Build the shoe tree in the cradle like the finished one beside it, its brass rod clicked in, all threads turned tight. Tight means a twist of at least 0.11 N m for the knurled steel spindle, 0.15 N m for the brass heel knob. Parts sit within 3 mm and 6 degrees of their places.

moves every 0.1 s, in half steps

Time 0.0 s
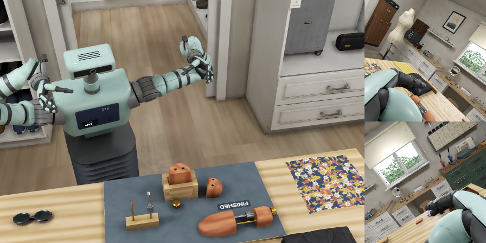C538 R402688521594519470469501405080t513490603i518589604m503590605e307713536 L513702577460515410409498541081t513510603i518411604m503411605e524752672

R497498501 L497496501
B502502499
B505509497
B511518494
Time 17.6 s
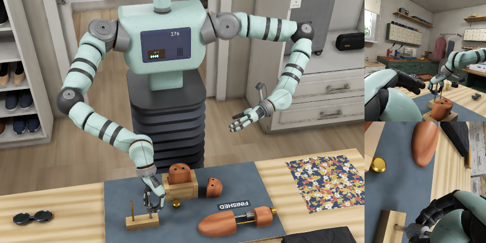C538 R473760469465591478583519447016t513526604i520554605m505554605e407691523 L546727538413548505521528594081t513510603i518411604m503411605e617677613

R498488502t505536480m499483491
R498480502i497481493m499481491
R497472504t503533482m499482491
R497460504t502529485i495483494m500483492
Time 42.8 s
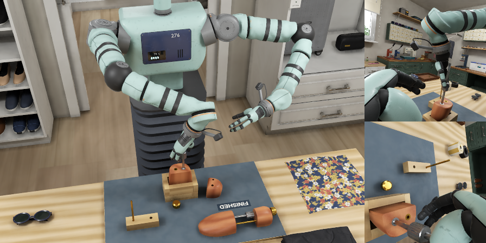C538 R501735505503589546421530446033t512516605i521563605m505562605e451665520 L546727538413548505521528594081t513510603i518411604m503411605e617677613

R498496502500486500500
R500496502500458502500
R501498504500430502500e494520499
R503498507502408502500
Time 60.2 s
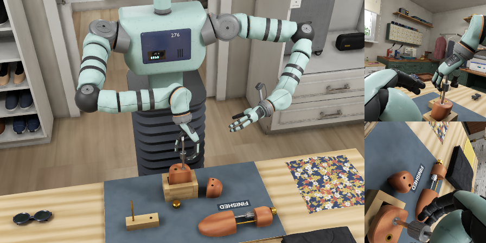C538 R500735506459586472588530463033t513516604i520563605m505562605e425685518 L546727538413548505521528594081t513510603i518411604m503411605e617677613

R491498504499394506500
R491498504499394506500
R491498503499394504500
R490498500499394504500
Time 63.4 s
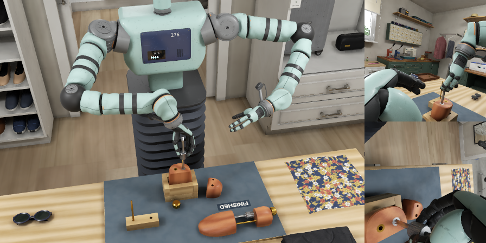C538 R500735506489585449587533537015t514526604i520555605m504553605e413685519 L546727538413548505521528594081t513510603i518411604m503411605e617677613

R504498499499612494500t502531484i498481493m500483492
R502498498501610496500t501529486i497484494m501486493
R503498496501610496500t501526489i497486495m504490496
R503498496499612496500t500523491i497487496m502492497
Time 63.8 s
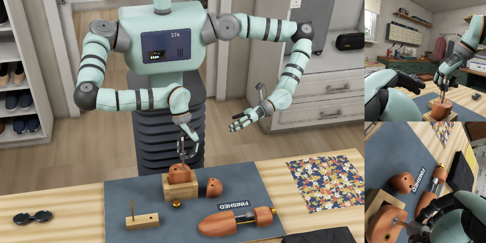C538 R501735506457586473586530459014t515526604i521555605m504551604e424683518 L546727538413548505521528594081t513510603i518411604m503411605e617677613

R501500496499612496500t499522492i497487496
R499500496501610494500t498520493i497488497m501493497
R497500495501608494500t498519493i497489497m501494497
R495498495501592496500t499518494i498490497
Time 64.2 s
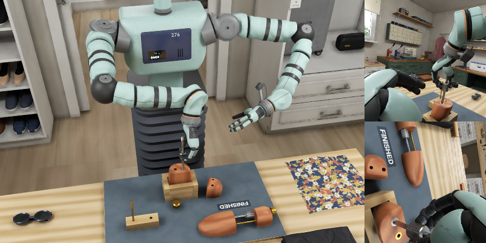C538 R501735505454588512529527408014t511526604i520554605m504552604e439676518 L546727538413548505521528594081t513510603i518411604m503411605e617677613

R494498497500570498500t501518494i498492497m501494498
R496498501500540498500t502514496i498493498m501495499
Rt503513496i498495499m501496499
Rt504515496m500495499
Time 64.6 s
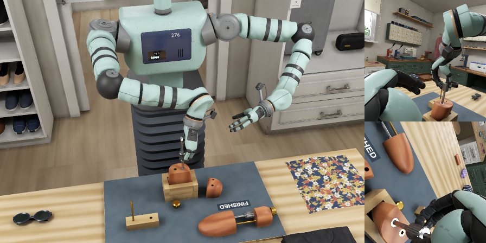C538 R501735505459589522506527404016t510524604i520553605m505553605e444672518 L546727538413548505521528594081t513510603i518411604m503411605e617677613

Rt504517494i498494498m500494498
Rt505522492i498490497m500491497
Rt507532485i497485494m500486494
R495498503502504500500t507534483i497484494m500485493
R495498503502516500500
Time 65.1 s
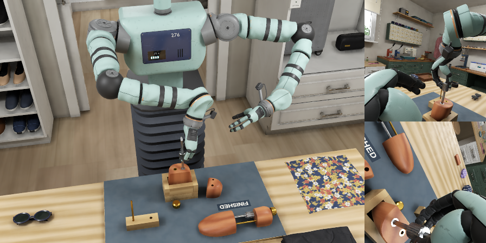C538 R501735505460589523505527404016t511525604i520553605m505554605e444672518 L546727538413548505521528594081t513510603i518411604m503411605e617677613

R496498501502530498500
R496500501502536498500t507533483
R495500503500538498500t507532484i497485494m499485494
R495498503502536498500t507531485m499486494e509496504
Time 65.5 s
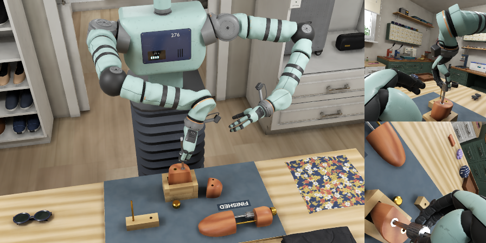C538 R501735505467589531482526405015t511525604i520553605m506554605e447669519 L546727538413548505521528594081t513510603i518411604m503411605e617677613

R495500503502532498500t507530486i497486495
R495500503502526498500t508529487
R495498505502520498500i497487495m499486495
R495498505502514498500t510528487m499487495
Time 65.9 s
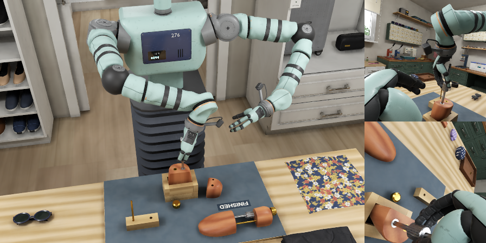C538 R501735505475590536465527410016t508525604i520553605m505554605e448668520 L546727538413548505521528594081t513510603i518411604m503411605e617677613

Rt511528488
Rt512527488i497487496
Rt512528488
R497496504500500500500
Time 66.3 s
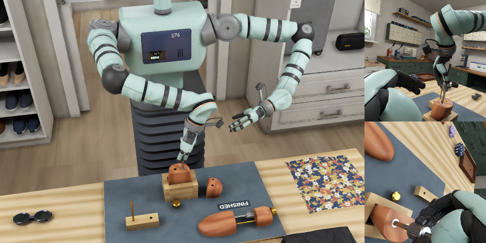C538 R501735505476590537463527411015t508525604i520553605m505554605e448667519 L546727538413548505521528594081t513510603i518411604m503411605e617677613

hold
Rt513527487i497486495
hold
R497496504500500500500
hold
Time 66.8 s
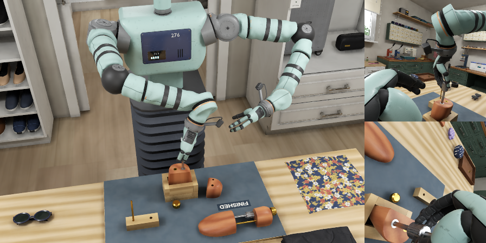C538 R501735505476590535464525410015t509526604i520553605m505554605e448667519 L546727538413548505521528594081t513510603i518411604m503411605e617677613

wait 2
Rt513526489
Rt507513496i498493498m500494498
Rt499500500i500500501m500500501
Rt500499500i500501500m500501500
Rt500499500i500502500m500502500
R496498501t501499499i500502499m500502499
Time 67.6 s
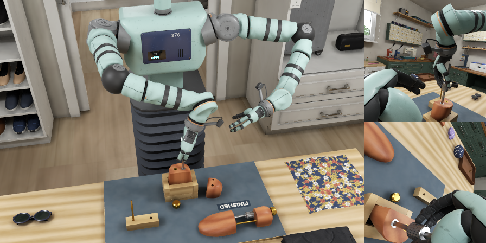C538 R501735505476590536464526410020t509523604i521555605m505556605e448667520 L546727538413548505521528594081t513510603i518411604m503411605e617677613

Rt500498500i500503500m500503500
Rt502492500i499508500m500507500
Rt503492500m500505500
Rt503495500i499503500
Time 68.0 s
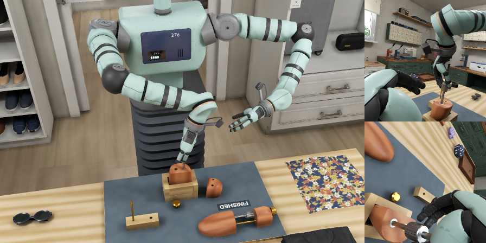C538 R501735505476590536464526411029t510519604i520561605m505560605e448667520 L546727538413548505521528594081t513510603i518411604m503411605e617677613

Rt502499500
Rm501500500
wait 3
Rt500497501i500505501m499496498
Rt500488502i498514502m499483488
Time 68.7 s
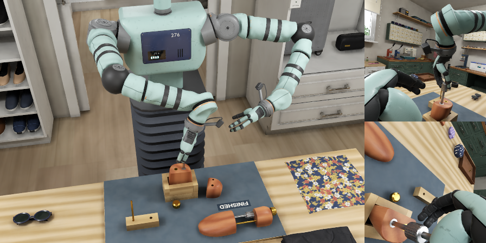C538 R501735505476590536464526411033t513516604i520563605m506561605e448667520 L546727538413548505521528594081t513510603i518411604m503411605e617677613

Rt500479500i496522500m499478474
Rt500478498i494521497m500480463
Rt501484498i495513497m500491472
hold
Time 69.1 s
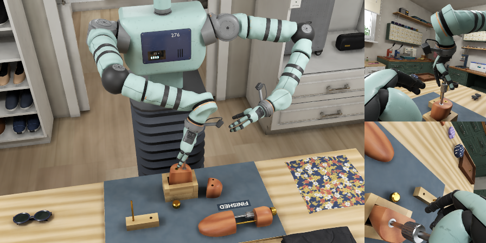C538 R501735505476590536464526411056t513493604i514587604m505537569e448667520 L546727538413548505521528594081t513510603i518411604m503411605e617677613

Rt500497499m500500494
hold
R497490504t499506501i499497501
R497464506498494500500t500510499i499492501
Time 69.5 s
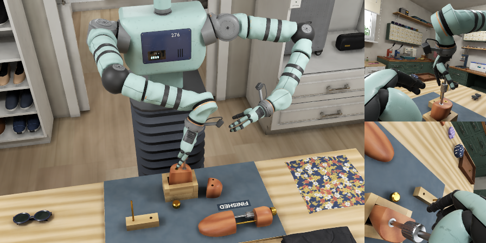C538 R501735505476590536464526411058t513491604i513588604m505537563e448667520 L546727538413548505521528594081t513510603i518411604m503411605e617677613

R496434509492484499500t500513494i499489496
R496404511482476499500t500513487i500488490
R492394509481474494500t500510488i500489487e469430501
R478422500502486480500t501510492i501490490e433472490
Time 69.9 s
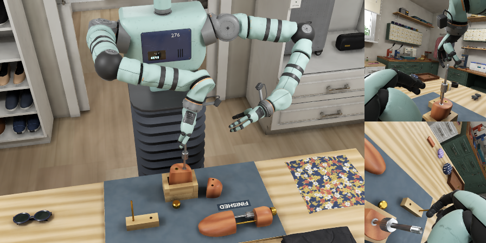C538 R500716506473594522479516404034t512508594i513572596m505537563e443653519 L546727538413548505521528594081t513510603i518411604m503411605e617677613

R462462487523500464500t502511497i501490495e398520481
R452498475535508452500i501490499e383562483
R446524472540512448500i501495500e381590495
R446534474536514446500t500503499i500495500e382596511
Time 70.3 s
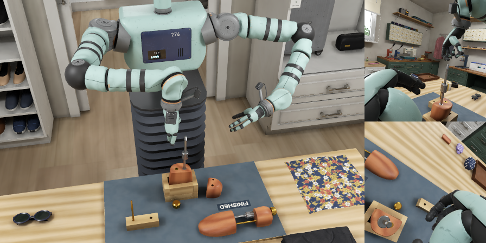C538 R494713503501592540485540409019t514517591i514561592m505537563e418664516 L546727538413548505521528594081t513510603i518411604m503411605e617677613

R449536479531514443500i500497500
R451530481521512443500
R450536483512512445500i500499500
R451534481505512448500t500502499i501495498m501500499
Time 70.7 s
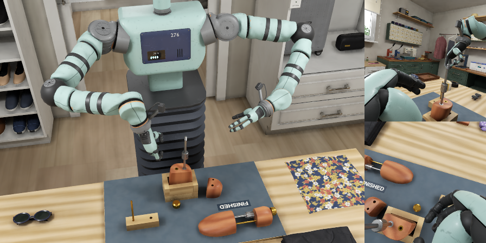C538 R484721498542572555500561421015t514520590i514558592m505537563e394684525 L546727538413548505521528594081t513510603i518411604m503411605e617677613

R451536481499514449500t500501501i500499500
R451536481492516452500t500502500i500497499m500500499
R451536481487518457500t501500501i500502501m500500501
R452534483483520460500m500500501
